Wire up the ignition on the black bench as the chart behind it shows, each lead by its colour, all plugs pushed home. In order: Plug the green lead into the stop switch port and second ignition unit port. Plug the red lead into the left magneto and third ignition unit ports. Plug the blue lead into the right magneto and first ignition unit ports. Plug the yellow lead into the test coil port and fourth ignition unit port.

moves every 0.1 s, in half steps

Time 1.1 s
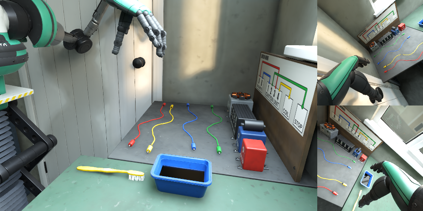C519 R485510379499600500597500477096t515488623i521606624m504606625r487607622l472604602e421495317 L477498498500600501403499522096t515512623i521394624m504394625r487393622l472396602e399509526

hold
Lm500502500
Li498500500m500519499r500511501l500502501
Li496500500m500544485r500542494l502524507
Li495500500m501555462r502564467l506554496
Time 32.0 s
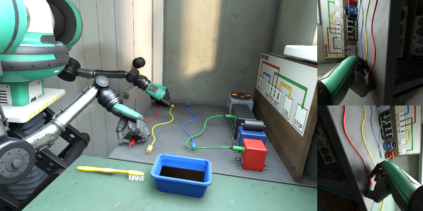C519 R480585394507584446599499510008t517530606i518563607m507544574r490540566l479539559e417565343 L508586495547574547429500570002t517466605i519441605m507456569r490460561l479460555e388543506

Ri500496501 Lt502488494m500500497r500499497l500500498
Rt500502500i500496501 Lt502485493i503515493m500500497l500500498
Rt501503501i501496501 Lm500500497r500499498l500500498
R498506499t501503500i501495500
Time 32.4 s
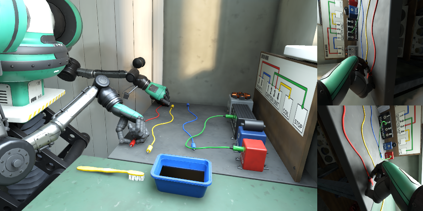C519 R480585394507584446599499510004t517533606i518560608m507544574r490540566l479539559e417565343 L508586495547574547429500570001t517465605i518442607m507456565r490459558l479460553e388543506

Rt501499500i500499500 Lt502484491i503515491m500499498r499499498l500499499
Rt501505497i501494497m500500499r500500499l500501499
Rt502512494i502489494m500500497r500500497l500500498
Rt503517491i503485492l501500497 Lm500499499r500498499l500499499
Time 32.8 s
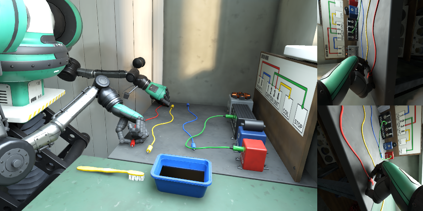C519 R480585394507584447599499510002t517534606i519558606m507544573r490541565l479539558e417565343 L508586495547574547429500570002t517465606i520442607m507455563r490459556l478459552e388543506

Rm500500497r500500497l501500497 L499504502
Rt503517491i503485492m500500497r500500497
Rm500500497l500500498
Rm500500497r500500497l500500498
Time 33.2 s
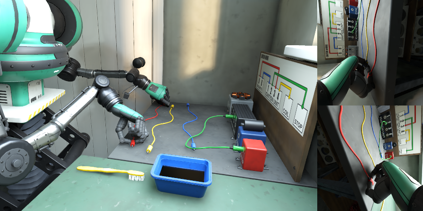C519 R480585394507584447599499510002t517534606i518558607m507544569r490540561l479539555e417565343 L508586495547574547429500570002t517465606i520442607m507455563r490457556l478458551e388543506

hold
Rt503517490m500500497r500501497l500501498
R498500499 L499500502501500503500
R500496500499498502500 L500496500503502503500
R506484502500494504500m500500497r500501498l500501499 L504484500507504505500
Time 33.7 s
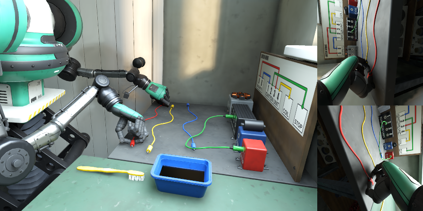C519 R480585394506584446599499511002t517534606i518558607m507544565r490541558l479540553e417565343 L508586495546575548429499571002t517465606i520442607m507455563r490457556l478458551e388542507

R516468504499488508500t502513493i502488494l500501498 L510474496512506507500t502488494i501512493
R532454511499482513500t502509495i501493496m500501498e538494514 L518466493520508510500t502493497i500508496m500500499
R548448516499476517500t502508496i501494497m500501499r499501499l500501499e552490520 L528462490523510512500t502494497i501507496
R557444520499470519500 L535460489526512515500
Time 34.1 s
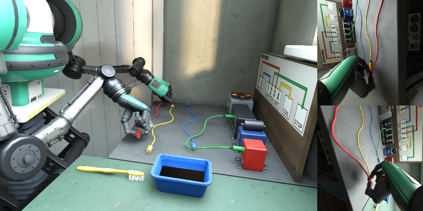C519 R486577396506584447597507522002t517534607i518558607m507545562r490542556l478541551e424563346 L511579494545571554434486573002t518466606i518442607m507455562r490457556l478458551e395540510

R562444522499468519500t501509495i501493496 L538460488529514519500e576494510
R569454527500466515500t502511494i502491495r500501500 L539462486530516517500
R575466529502466512500t502512493i502490494 L539464484530516517500t501492496i501508496m500500501
R580480532501464507500t502514492i502488493 L543472486529516514500t501490495i501510495
